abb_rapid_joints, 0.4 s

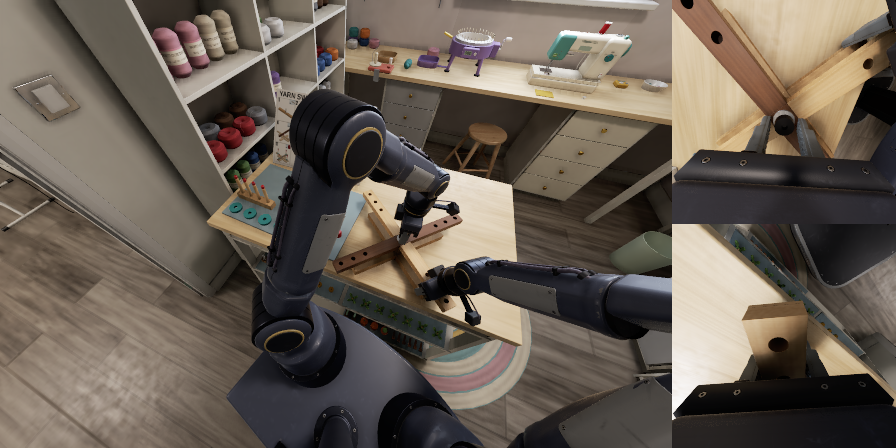R joints -22 38 2 121 -31 20 -9, 384 -22 25, 13 23 -97, -87 49 0, 44. L joints -34 36 -24 99 -7 53 128, 458 110 102, -1 0 -100, -94 -33 1, 36. Torso joints 468. Base. Head 37 54. Camera 31 45 673, 47 36 -81, 61 -80 0
T_ROB_R: MoveAbsJ [-22.2,37.8,1.7,120.8,-30.9,19.9,-9.4], vmax, fine, tool0;
T_ROB_R: g_MoveTo 43.7;
T_ROB_L: MoveAbsJ [-34.4,35.8,-23.6,99.2,-7.2,53.0,128.3], vmax, fine, tool0;
T_ROB_L: g_MoveTo 36.0;
Set_torso [468.3];
Set_base [0.0,0.0,0.0];
Set_head [37.3,53.6];

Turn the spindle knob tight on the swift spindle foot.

T_ROB_R: MoveAbsJ [-22.1,37.8,1.7,120.9,-30.9,19.9,-9.4], vmax, fine, tool0;
T_ROB_R: g_MoveTo 33.7;
T_ROB_L: MoveAbsJ [-36.6,36.4,-26.4,99.5,-5.5,52.6,137.6], vmax, fine, tool0;
T_ROB_L: g_MoveTo 0.0;
Set_base [0.1,-0.2,0.0];
